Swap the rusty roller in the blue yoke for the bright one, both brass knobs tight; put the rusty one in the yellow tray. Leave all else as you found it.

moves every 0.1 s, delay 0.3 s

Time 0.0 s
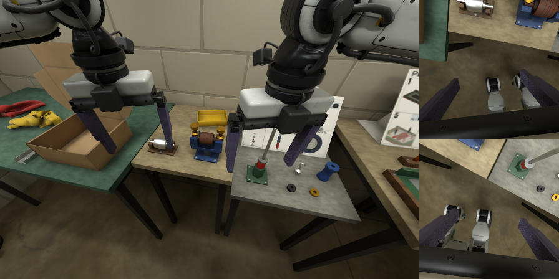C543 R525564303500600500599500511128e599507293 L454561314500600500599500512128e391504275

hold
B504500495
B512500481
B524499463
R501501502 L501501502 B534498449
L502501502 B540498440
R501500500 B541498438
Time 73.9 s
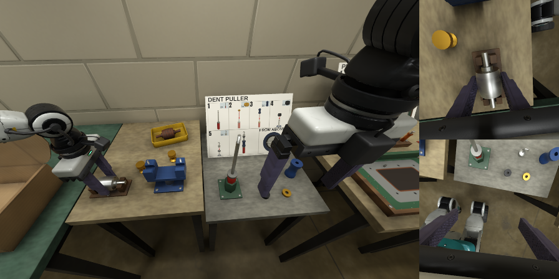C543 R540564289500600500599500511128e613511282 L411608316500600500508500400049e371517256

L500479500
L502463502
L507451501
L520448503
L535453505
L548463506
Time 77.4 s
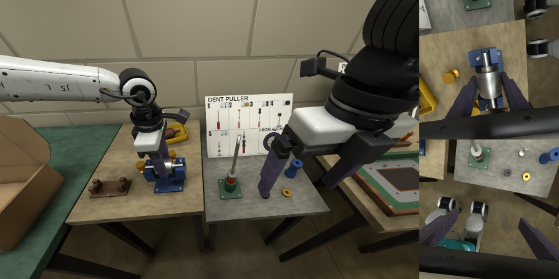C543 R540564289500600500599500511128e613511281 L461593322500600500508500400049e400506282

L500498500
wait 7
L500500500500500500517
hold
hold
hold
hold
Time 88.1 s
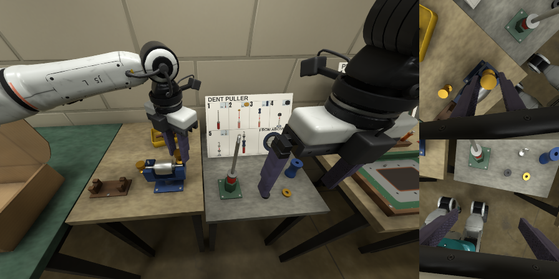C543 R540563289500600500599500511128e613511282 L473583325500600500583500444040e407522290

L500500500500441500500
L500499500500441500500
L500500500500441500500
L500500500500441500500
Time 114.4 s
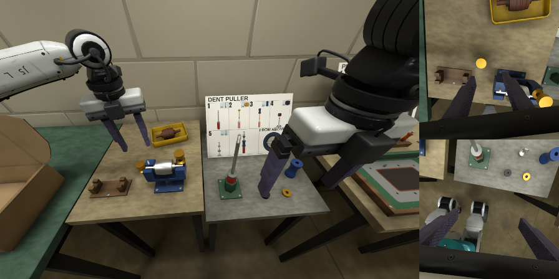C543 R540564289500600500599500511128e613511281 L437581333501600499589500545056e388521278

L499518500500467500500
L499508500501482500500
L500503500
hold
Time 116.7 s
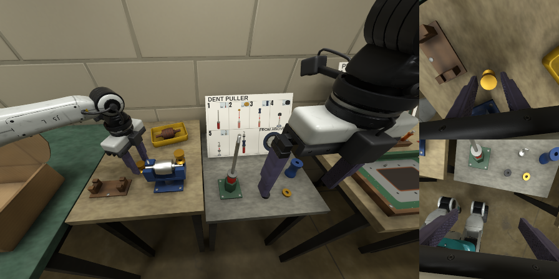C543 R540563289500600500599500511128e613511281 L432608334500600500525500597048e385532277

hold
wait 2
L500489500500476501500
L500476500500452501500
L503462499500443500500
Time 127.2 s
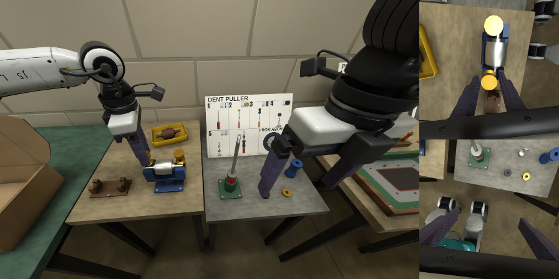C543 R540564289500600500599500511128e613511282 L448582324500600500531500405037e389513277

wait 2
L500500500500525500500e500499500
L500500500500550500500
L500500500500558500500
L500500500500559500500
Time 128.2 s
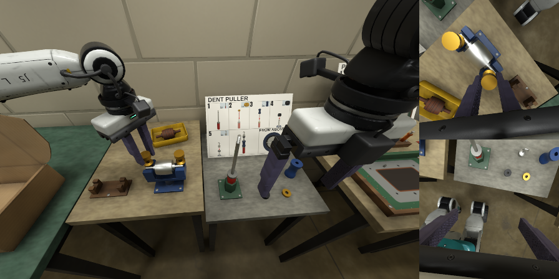C543 R540564289500600500599500511128e613511282 L448583324500600500443500418031e389515277

L500500501500521500500
L500500501500520500500e501498500
L500500501500519500500
L501500501500522500500
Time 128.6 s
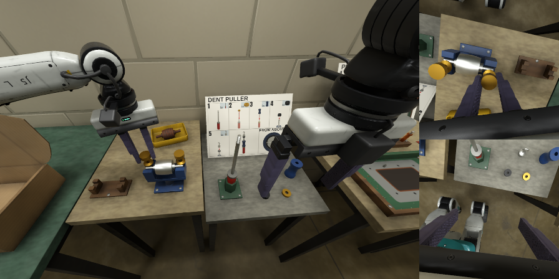C543 R540564289500600500599500511128e613511282 L448583324500600500408500462031e388517278

L501500501500536500500
L501500501500548500500
L501500501500541500500
L501500501500528500500
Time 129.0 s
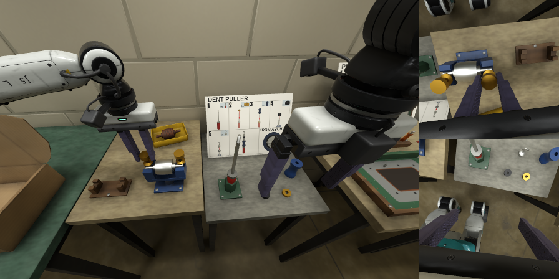C543 R540564289500600500599500511128e613511282 L448582324500600500400500495031e388517277

L501500501500521500500
L501500501500520500500
L501500501500519500500
L501500501500522500500
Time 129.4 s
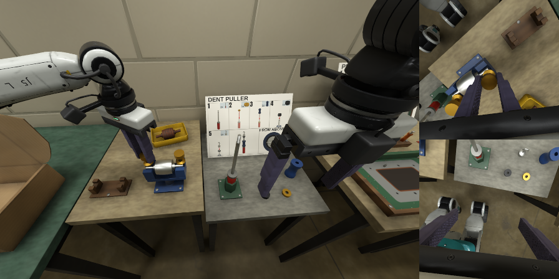C543 R540564289500600500599500511128e613511282 L448582324500600500412500548031e388519278

L501500501500536500500
L501500501500551500500e501500501
L501500501500557500500
L501500500500556500500
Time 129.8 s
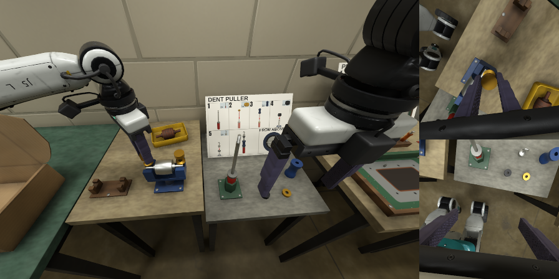C543 R540564289500600500599500511128e613511282 L448582324500600500428500570031e388520278

L501499500500543500500
L501499500500528500500
L501499500500521500500
L501499500500520500500
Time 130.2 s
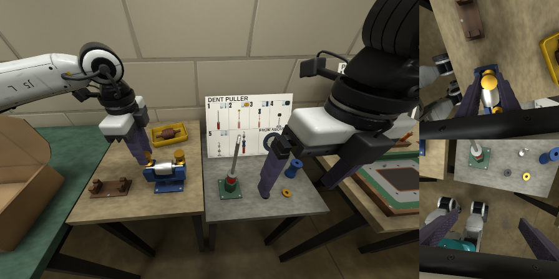C543 R540564289500600500599500511128e613511282 L447583324500600500508500600031e388521278

L501499500500520500500
L501499500500522500500
L501499500500536500500
L501499500500551500500
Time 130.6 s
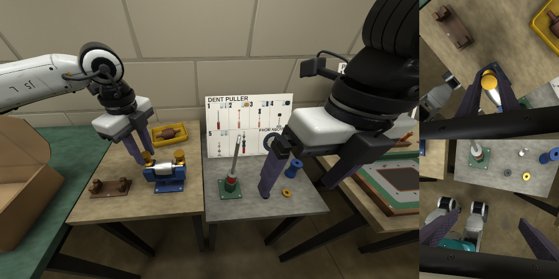C543 R540564289500600500599500511128e613511281 L448583324500600500540500592031e388523278

L501499500500557500500e500500500
L501499500500556500500
L501499500500543500500
L501499500500528500500
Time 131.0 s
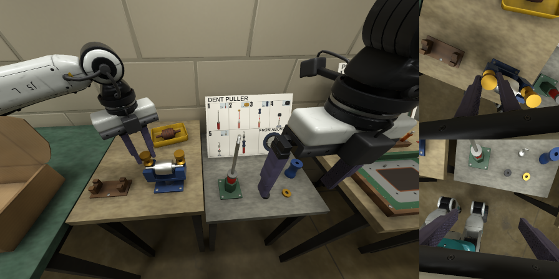C543 R540564289500600500599500511128e613511281 L448583324500600500585500552031e388524279

L501499500500521500500
L501499500500520500500
L501499500500519500500
L500499500500522500500
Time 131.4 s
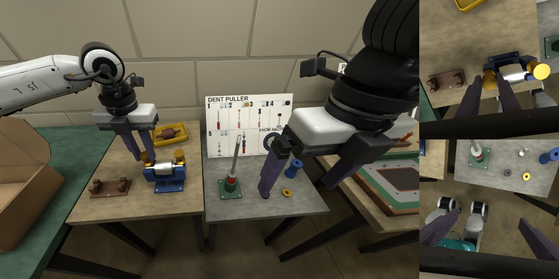C543 R540564289500600500599500511128e613511281 L448583324500600500600500497031e388524279

L500499500500536500500
L500499500500547500510
L500499500500533500509
L500499500500511500500
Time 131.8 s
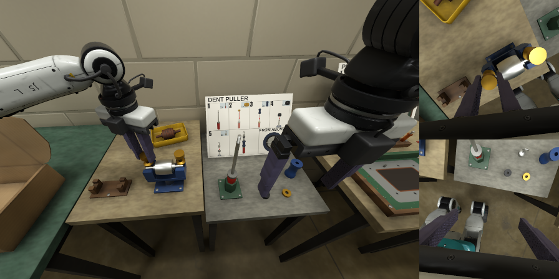C543 R540564289500600500599500511128e613511282 L448583324500600500593500464031e388525279

L500499500500494500500
L500500500500484500500e500495499
L500501500500481500500
L500500500500480500500
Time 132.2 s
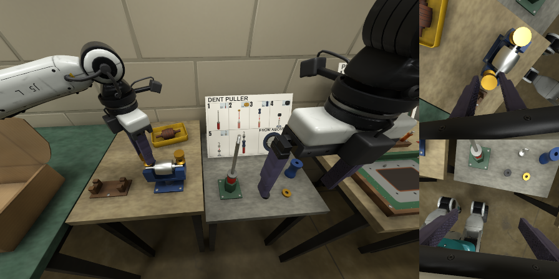C543 R540564289500600500599500511128e613511282 L448582324500600500574500432041e388526279

L500500499500480500500
L500500499500478500500
L499500500500464500500
L500500500500452500500
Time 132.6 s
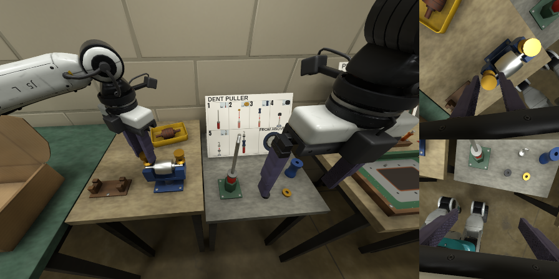C543 R540563289500600500599500511128e613511281 L448582324500600500590500456040e388524279

L500500500500459500500
L500500500500472500500
L500500500500479500500
L500500500500481500500
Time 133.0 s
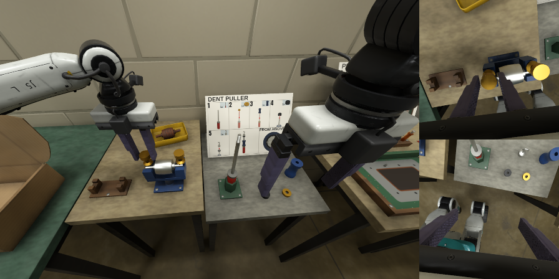C543 R540563289500600500599500511128e613511282 L448582324500600500599500511040e388524279

L500500500500481500500
L500500500500478500500
L500500500500464500500e499496499
L500500500500452500500
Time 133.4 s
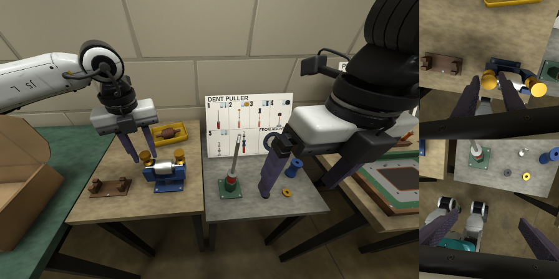C543 R540563289500600500599500511128e613511282 L448582324500600500591500542040e388523279

L500500500500459500500
L500500500500473500500
L500500500500479500500
L500500500500480500500
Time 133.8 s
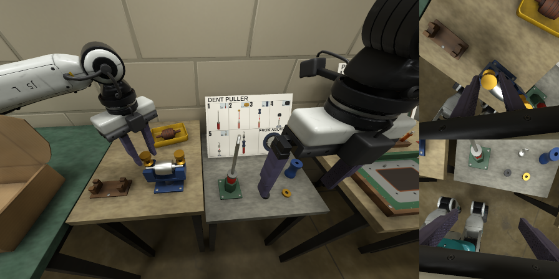C543 R540564289500600500599500511128e613511282 L448583324500600500554500584040e388523279

L500500500500481500500
L500500500500478500500e500495499
L500500500500464500500
L500500500501453500500
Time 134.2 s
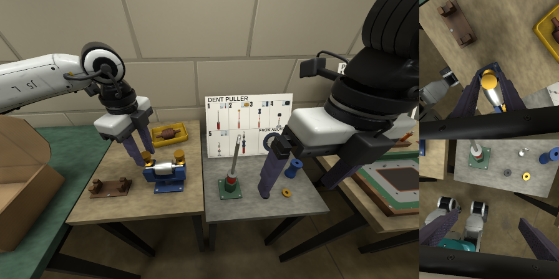C543 R540564289500600500599500511128e613511282 L448583324500600500524501597040e388523279

L500500500501459500500
L500500500500472500500
L500500500500479500500
L500500500500481500500
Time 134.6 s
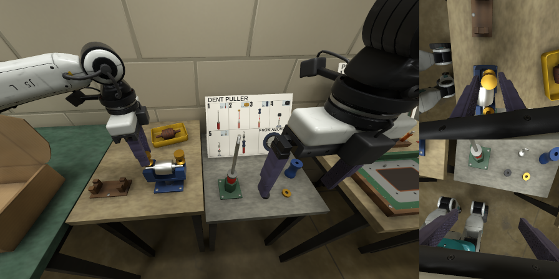C543 R540564289500600500599500511128e613511282 L448583324500600500477500597040e388521278

L500500500500481500500
L500500500500481500500
L500500500500481500500
L500500500500481500500e500496499
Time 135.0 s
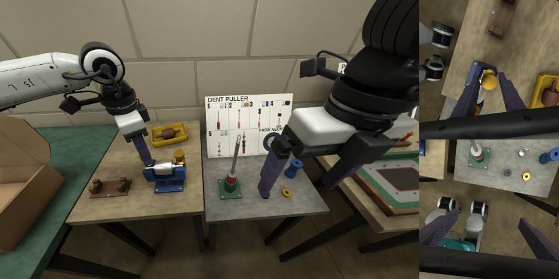C543 R540564289500600500599500511128e613511282 L448583324500600500440500580040e388521278

L500500500500480500500
L500500500500480500500
L501500500500481500500
L500500500500478500500
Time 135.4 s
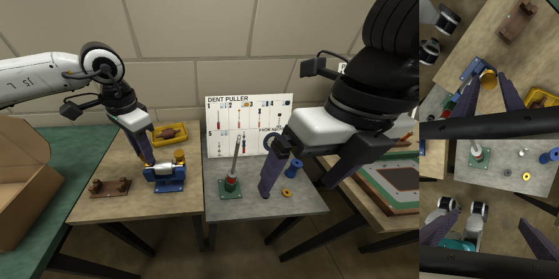C543 R540564289500600500599500511128e613511282 L447582324500600500419500559040e388520278

L500500500500464500500
L500500500500450500500
L500500500500443500500e500493498
L500500500500444500500
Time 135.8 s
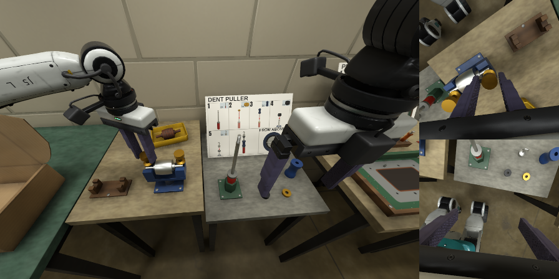C543 R540564289500600500599500511128e613511282 L448582324500600500404500528040e388519278

L500499500500457500500
L500500500500472500500
L500500500500479500500
L500500500500481500500
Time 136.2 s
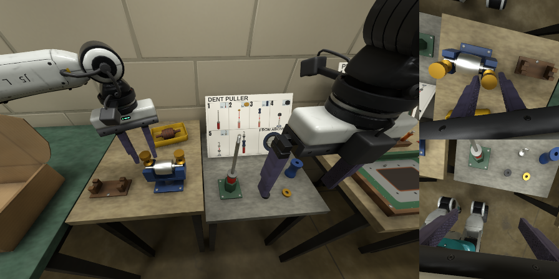C543 R540563289500600500599500511128e613511282 L448582324500600500413500450040e389516277

L500500500500481500500
L500500500500478500500
L500500500500464500500
L500500500500450501500e502492499
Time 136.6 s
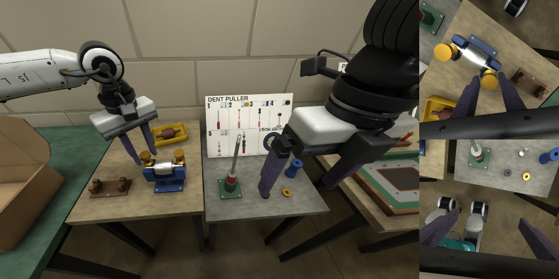C543 R540563289500600500599500511128e613511282 L448582324500600500434500425040e389516277

L500500500500443500500
L500500500500445500478
L500500500500465500500
hold
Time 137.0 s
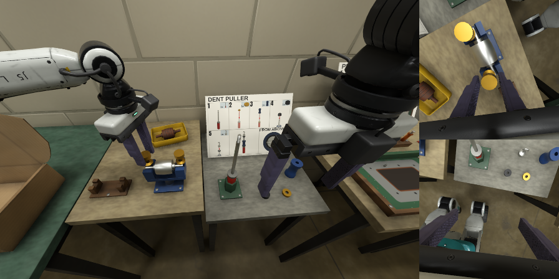C543 R540563289500600500599500511128e613511282 L448582324500600500489500401040e389514277

L500500500500498500500
hold
hold
L500500500500525500500
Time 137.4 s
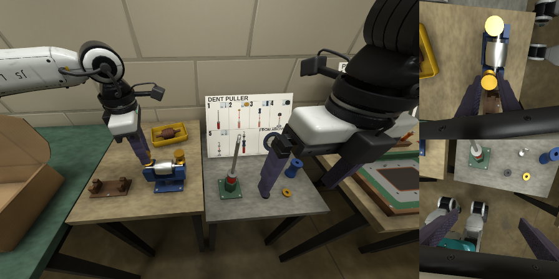C543 R540563289500600500599500511128e613511282 L448582324500600500531500405031e389512277

L500500500500550500500
L500500500500559500500e499504501
L500500500500559500500
L500500500500559500500
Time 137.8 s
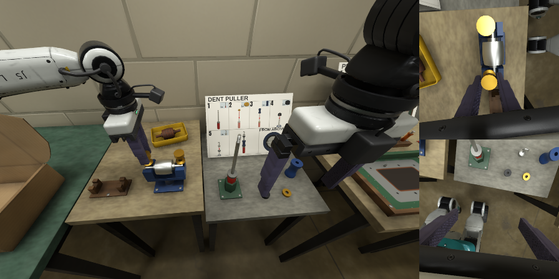C543 R540563289500600500599500511128e613511282 L448582324500600500506500400031e389513277

L500500500500556500500
L500500501500543500500
L500499501500528500500
L500499501500521500500
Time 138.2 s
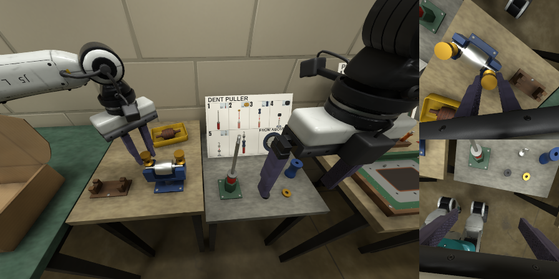C543 R540564289500600500599500511128e613511282 L448583324500600500427500432031e389516277

L500499501500519500500
L500499501500519500500
L500499501500520500500
L501499501500520500500
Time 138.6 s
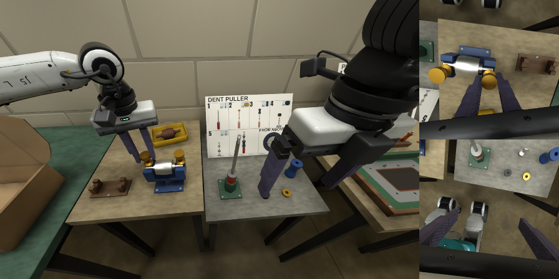C543 R540564289500600500599500511128e613511282 L448583324500600500405500469031e388518277

L501499501500519500500
L501499501500519500500e501498500
L501499501500519500500
L501499501500519500500
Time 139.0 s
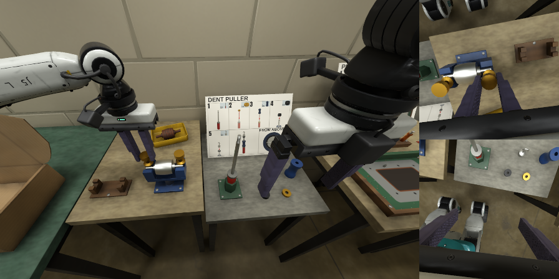C543 R540564289500600500599500511128e613511282 L448583324500600500400500499031e388519278

L501499501500522500500
L501499501500536500500
L501499501500551500500
L501499501500558500500
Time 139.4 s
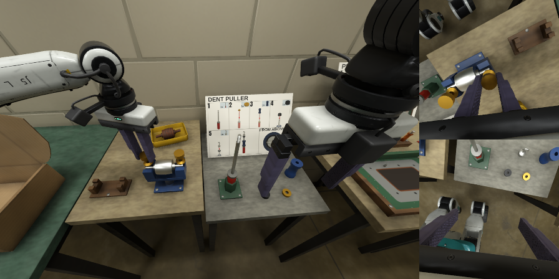C543 R540563289500600500599500511128e613511282 L448582324500600500404500528031e388518278

L501499501500556500500e501501501
L501499501500543500500
L501499500500528500500
L501499500500521500500
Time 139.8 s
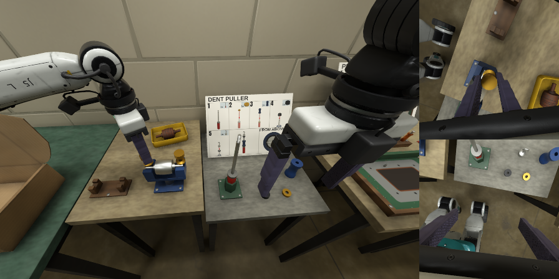C543 R540563289500600500599500511128e613511282 L447582324500600500449500586031e388520278

L501499500500520500500
L501499500500520500500
L501499500500519500500
L501499500500519500500
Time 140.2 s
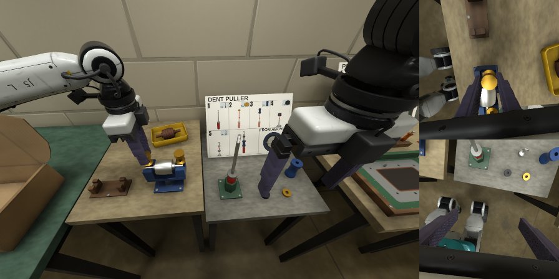C543 R540563289500600500599500511128e613511281 L447582324500600500490500599031e388521278

L501499500500519500500
L501499500500520500500
L501499500500520500500
L501499500500519500500
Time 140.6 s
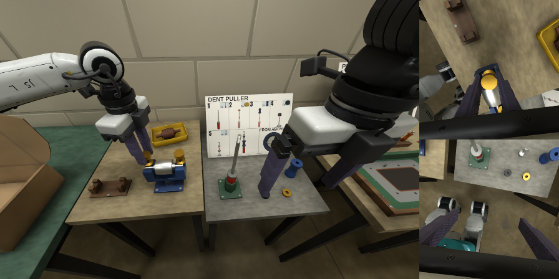C543 R540563289500600500599500511128e613511281 L447582324500600500519500598031e388522278

L501499500500519500500
L501499500500520500500
L501499500500520500500
L501499500500519500500
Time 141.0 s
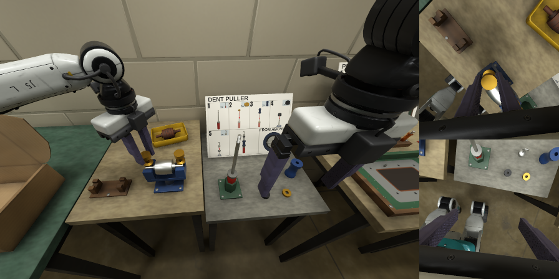C543 R540563289500600500599500511128e613511281 L447582324500600500547500588031e388523278

L501499500500519500500
L501499500500519500500e499497499
L501499500500522500500
L501499500500536500500
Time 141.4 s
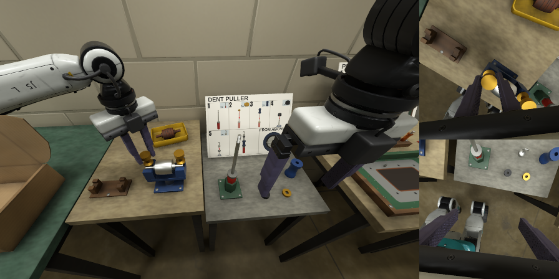C543 R540563289500600500599500511128e613511281 L447582324500600500571500571031e388523279

L501499500500551500500
L501499500500558500500
L501499500500559500500
L501499500500559500500
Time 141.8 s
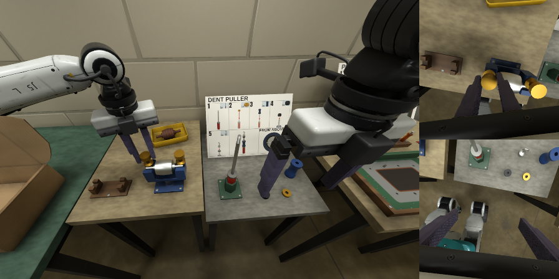C543 R540564289500600500599500511128e613511282 L448583324500600500595500532031e388524279

L500499500500555500510
L500499500500535500509e499498499
L500499500500509500500
L500499500500477500500
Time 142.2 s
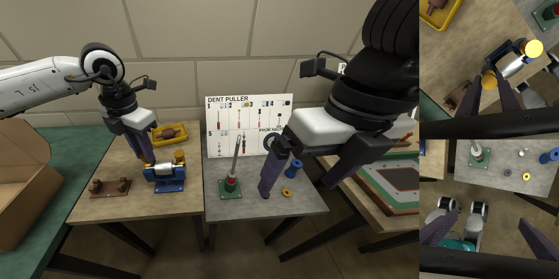C543 R540564289500600500599500511128e613511281 L448583324500600500585500447031e388526279

L500499500500453500500
L500500500500443500500
L500500500500441500500
L500500500500441500500
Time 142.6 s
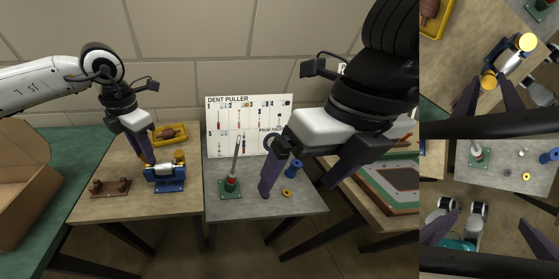C543 R540564289500600500599500511128e613511282 L448583324500600500587500451040e388525279

L500500500500441500500e500494499
L500500500500441500500
L500500500500441499500
L500501499500441499500
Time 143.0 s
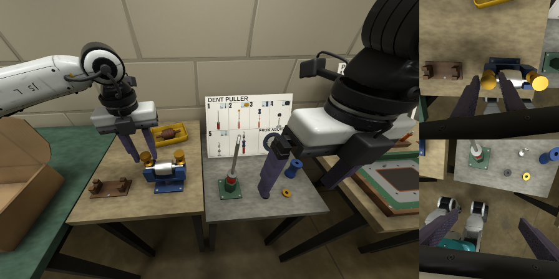C543 R540564289500600500599500511128e613511282 L448583324500600500593500536040e388525279

L499501499500440500500
L500500500500441500500e500495499
L500500501500441500500
L500500500500441500500
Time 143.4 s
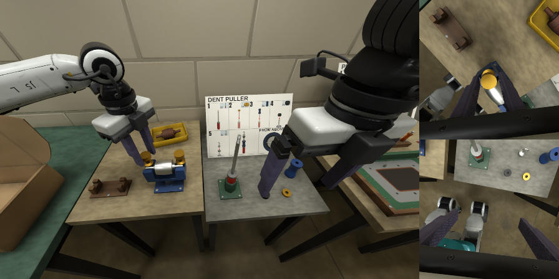C543 R540564289500600500599500511128e613511282 L448583324500600500531500595040e388523278

L500500500500441500500e500495499
L500500500500441500500
L500500500500441500500
L500500500500441500500
